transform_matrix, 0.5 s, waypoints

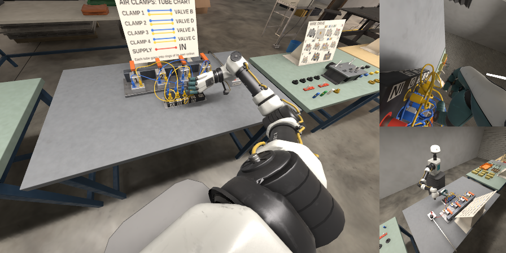R 524 -375 98, 83 43 -37, -46 89 1, 13, tips 17 27 107, 17 67 108, 6 43 74, -10 40 66, -21 39 60. Base. Camera 101 -52 504, 43 -38 -82, -59 -80 6
matrix: -0.327 -0.460 0.826 0.524 -0.163 0.888 0.430 -0.375 -0.931 0.006 -0.365 0.098; gripper: 0.013; thumb: 0.017 0.027 0.107; index: 0.017 0.067 0.108; middle: 0.006 0.043 0.074; ring: -0.010 0.040 0.066; little: -0.021 0.039 0.060
base: 0.000 0.000 0.000

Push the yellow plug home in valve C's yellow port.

matrix: -0.329 -0.459 0.825 0.538 -0.164 0.888 0.429 -0.368 -0.930 0.006 -0.368 0.069; gripper: 0.014; thumb: 0.017 0.027 0.106; index: 0.017 0.067 0.107; ring: -0.010 0.040 0.065; little: -0.022 0.039 0.059
